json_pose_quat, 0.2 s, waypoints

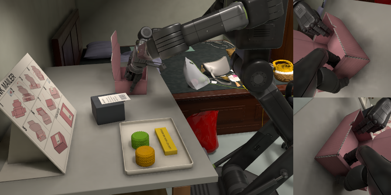R 491 -271 831, 38 -6 -92, -1 100 -6, 8, tips 15 34 125, 24 57 125, 7 57 125, -10 43 56, -22 42 51. L 488 -58 832, 38 3 -93, -3 100 3, 8, tips 15 -35 125, 24 -58 125, 6 -58 125, -10 -42 59, -23 -40 54. Base. Camera 354 1215 1333, 5 -92 -40, -100 -4 -3
{"right": {"position": [0.491, -0.271, 0.831], "rotation": [0.192, -0.009, 0.981, -0.030], "gripper": 0.008, "thumb": [0.015, 0.034, 0.125], "index": [0.024, 0.057, 0.125], "middle": [0.007, 0.057, 0.125], "ring": [-0.010, 0.043, 0.056], "little": [-0.022, 0.042, 0.051]}, "left": {"position": [0.488, -0.058, 0.832], "rotation": [0.193, -0.010, 0.981, 0.015], "gripper": 0.008, "thumb": [0.015, -0.035, 0.125], "index": [0.024, -0.058, 0.125], "middle": [0.006, -0.058, 0.125], "ring": [-0.010, -0.042, 0.059], "little": [-0.023, -0.040, 0.054]}, "base": [0.000, 0.000, 0.000]}

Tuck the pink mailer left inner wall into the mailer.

{"right": {"position": [0.491, -0.270, 0.833], "rotation": [0.190, -0.006, 0.982, -0.016], "gripper": 0.011, "thumb": [0.015, 0.033, 0.125], "index": [0.024, 0.060, 0.125], "middle": [0.007, 0.060, 0.125], "ring": [-0.010, 0.044, 0.056]}, "left": {"position": [0.490, -0.058, 0.834], "rotation": [0.191, -0.007, 0.981, 0.011], "gripper": 0.012, "thumb": [0.015, -0.033, 0.125], "index": [0.024, -0.061, 0.125], "middle": [0.006, -0.061, 0.125], "ring": [-0.010, -0.042, 0.060]}}
